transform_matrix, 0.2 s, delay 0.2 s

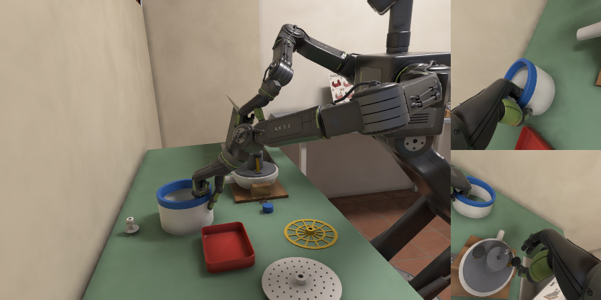R 499 21 181, 0 1 -100, 99 -11 0, 32, tips 15 23 124, 23 70 125, 6 70 125, -10 40 66, -22 39 59. L 635 290 64, 16 19 -97, -91 40 -7, 0, tips 15 -39 124, 24 -52 125, 6 -52 124, -10 -43 56, -22 -42 51. Base. Camera 535 1030 457, 5 -95 -31, -100 -3 -7
right matrix: 0.111 0.994 0.004 0.499 0.994 -0.111 0.006 0.021 0.007 0.003 -1.000 0.181; gripper: 0.032; thumb: 0.015 0.023 0.124; index: 0.023 0.070 0.125; middle: 0.006 0.070 0.125; ring: -0.010 0.040 0.066; little: -0.022 0.039 0.059
left matrix: -0.377 -0.912 0.163 0.635 -0.894 0.404 0.194 0.290 -0.243 -0.073 -0.967 0.064; gripper: 0.000; thumb: 0.015 -0.039 0.124; index: 0.024 -0.052 0.125; middle: 0.006 -0.052 0.124; ring: -0.010 -0.043 0.056; little: -0.022 -0.042 0.051
base: 0.000 0.000 0.000

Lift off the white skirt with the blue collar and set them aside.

right matrix: 0.111 0.994 0.004 0.498 0.994 -0.111 0.006 0.019 0.007 0.003 -1.000 0.181; little: -0.021 0.039 0.059
left matrix: -0.377 -0.912 0.163 0.635 -0.894 0.404 0.194 0.291 -0.243 -0.073 -0.967 0.061; thumb: 0.022 -0.083 0.095; index: 0.020 -0.037 0.117; middle: 0.004 -0.028 0.107; ring: -0.010 -0.043 0.055; little: -0.021 -0.042 0.051
